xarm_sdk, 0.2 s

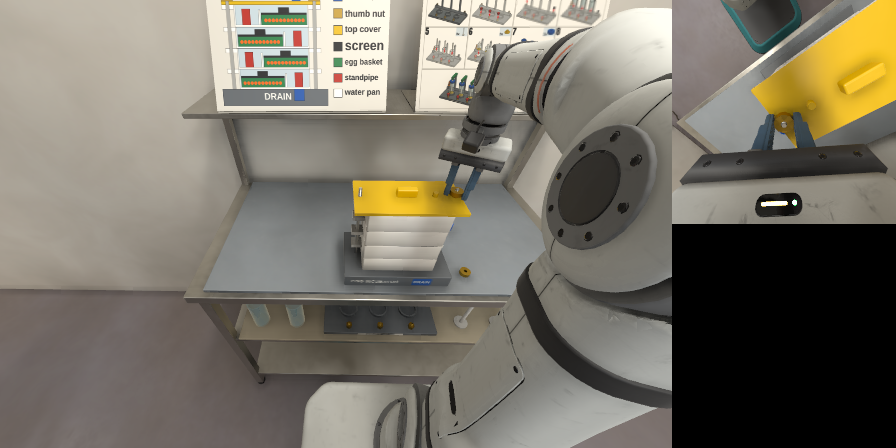R 452 -98 258, 0 0 -100, 46 89 0, 26. Base. Head 1 43. Camera 7 152 572, 73 2 -68, 2 -100 0
arm.set_servo_cartesian([452.2, -97.9, 258.1, -179.9, 0.0, 152.3])
arm.set_gripper_position(201)
base.move(0.0, 0.0, 0.0)
head.move(1.4, 43.1)

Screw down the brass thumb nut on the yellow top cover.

arm.set_servo_cartesian([452.3, -97.9, 258.8, -179.9, 0.0, 129.8])
arm.set_gripper_position(0)
